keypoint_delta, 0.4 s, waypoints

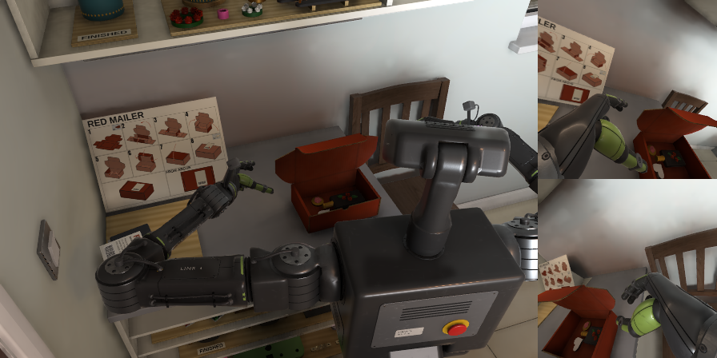R 400 822 1087, -84 50 -19, -22 0 97, 30, tips 15 24 124, 24 69 125, 6 69 125, -10 40 66, -21 39 60. L -54 812 922, 76 50 41, 47 1 -88, 96, tips 15 12 123, 24 -106 124, 6 -106 125, -10 -40 66, -21 -39 59. Base. Camera 1794, -2 66 75, 100 3 0

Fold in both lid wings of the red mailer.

R481502519499499507502499498t500500500i500500500m500500500r500500500l500500500 L497504528486500524521501466t500476502i500525502m500521500r500500500l500500500 B500500500
